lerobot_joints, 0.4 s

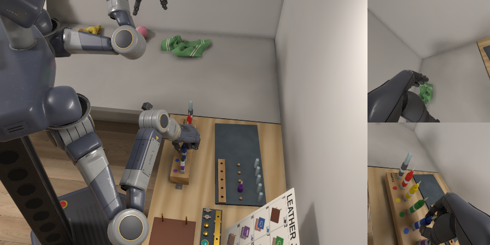R joints 73 61 -90 128 42 -79 41, 414 -202 114, 0 0 -100, 99 15 0, 8, tips 18 30 124, 15 61 126, 6 45 70, -10 42 61, -21 41 56. L joints -32 100 49 98 -70 -112 -56, 478 262 382, 0 0 -100, -100 0 0, 96, tips 15 12 123, 21 -106 124, 4 -106 125, -13 -107 122, -28 -104 102. Torso joints 510. Base. Camera 97 -908 1041, 28 63 -72, 91 -40 0
{"right_j1.pos": 72.9, "right_j2.pos": 61.5, "right_j3.pos": -90.1, "right_j4.pos": 127.8, "right_j5.pos": 42.0, "right_j6.pos": -78.8, "right_j7.pos": 41.4, "right_grip.pos": 9, "right_thumb_x.pos": 17.8, "right_thumb_y.pos": 29.8, "right_thumb_z.pos": 124.4, "right_index_x.pos": 15.3, "right_index_y.pos": 61.3, "right_index_z.pos": 126.1, "right_middle_x.pos": 6.5, "right_middle_y.pos": 45.2, "right_middle_z.pos": 69.6, "right_ring_x.pos": -9.6, "right_ring_y.pos": 42.1, "right_ring_z.pos": 61.5, "right_little_x.pos": -21.1, "right_little_y.pos": 40.5, "right_little_z.pos": 55.8, "left_j1.pos": -32.0, "left_j2.pos": 100.2, "left_j3.pos": 49.0, "left_j4.pos": 98.1, "left_j5.pos": -70.3, "left_j6.pos": -112.5, "left_j7.pos": -56.2, "left_grip.pos": 100, "left_thumb_x.pos": 15.1, "left_thumb_y.pos": 12.0, "left_thumb_z.pos": 123.1, "left_index_x.pos": 21.1, "left_index_y.pos": -105.7, "left_index_z.pos": 124.2, "left_middle_x.pos": 4.0, "left_middle_y.pos": -106.2, "left_middle_z.pos": 125.3, "left_ring_x.pos": -12.5, "left_ring_y.pos": -106.9, "left_ring_z.pos": 121.5, "left_little_x.pos": -28.1, "left_little_y.pos": -104.4, "left_little_z.pos": 102.2, "t1.pos": 509.6, "forward.pos": 0.0, "left.pos": 0.0, "turn_left.pos": 0.0}

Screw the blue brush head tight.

{"right_j1.pos": 72.8, "right_j2.pos": 61.5, "right_j3.pos": -90.2, "right_j4.pos": 127.8, "right_j5.pos": 42.0, "right_j6.pos": -78.8, "right_j7.pos": 41.4, "right_grip.pos": 7, "right_thumb_x.pos": 4.1, "right_thumb_y.pos": 32.4, "right_thumb_z.pos": 123.7, "right_index_x.pos": 28.4, "right_index_y.pos": 59.6, "right_index_z.pos": 125.3, "right_middle_x.pos": 6.5, "right_middle_y.pos": 45.1, "right_middle_z.pos": 69.1, "right_ring_x.pos": -9.7, "right_ring_y.pos": 42.1, "right_ring_z.pos": 61.5, "right_little_x.pos": -21.2, "right_little_y.pos": 40.6, "right_little_z.pos": 55.2, "left_j1.pos": -32.0, "left_j2.pos": 100.2, "left_j3.pos": 49.0, "left_j4.pos": 98.1, "left_j5.pos": -70.3, "left_j6.pos": -112.5, "left_j7.pos": -56.2, "left_grip.pos": 100, "left_thumb_x.pos": 15.1, "left_thumb_y.pos": 12.0, "left_thumb_z.pos": 123.1, "left_index_x.pos": 21.1, "left_index_y.pos": -105.7, "left_index_z.pos": 124.2, "left_middle_x.pos": 4.0, "left_middle_y.pos": -106.2, "left_middle_z.pos": 125.3, "left_ring_x.pos": -12.5, "left_ring_y.pos": -106.9, "left_ring_z.pos": 121.5, "left_little_x.pos": -28.1, "left_little_y.pos": -104.4, "left_little_z.pos": 102.2, "t1.pos": 509.6, "forward.pos": 0.1, "left.pos": 0.0, "turn_left.pos": 0.0}
